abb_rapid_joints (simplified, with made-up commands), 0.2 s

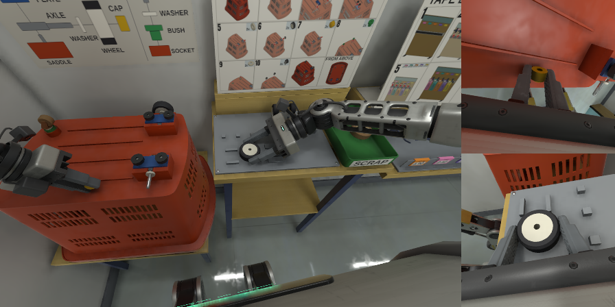R joints 63 55 -93 89 -36 46 -96, 430 -135 803, 0 86 -52, 100 -1 0, 59. L joints 77 78 -95 113 -77 57 -152, 376 265 840, 6 -45 -89, -1 -89 45, 20. Torso joints 370. Base. Head -11 53. Camera 112 -15 1235, 59 -11 -80, -19 -98 0
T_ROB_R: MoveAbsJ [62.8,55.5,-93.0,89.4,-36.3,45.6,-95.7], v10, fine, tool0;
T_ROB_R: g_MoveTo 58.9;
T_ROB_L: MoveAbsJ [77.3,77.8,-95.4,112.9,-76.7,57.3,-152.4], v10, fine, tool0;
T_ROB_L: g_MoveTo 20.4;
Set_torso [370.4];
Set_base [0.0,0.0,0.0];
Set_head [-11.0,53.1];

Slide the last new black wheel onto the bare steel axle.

T_ROB_R: MoveAbsJ [63.0,55.6,-93.0,89.6,-36.4,45.6,-95.5], v10, fine, tool0;
T_ROB_R: g_MoveTo 49.0;
T_ROB_L: MoveAbsJ [76.8,77.5,-95.8,112.7,-77.1,56.6,-152.6], v20, fine, tool0;
T_ROB_L: g_MoveTo 0.0;
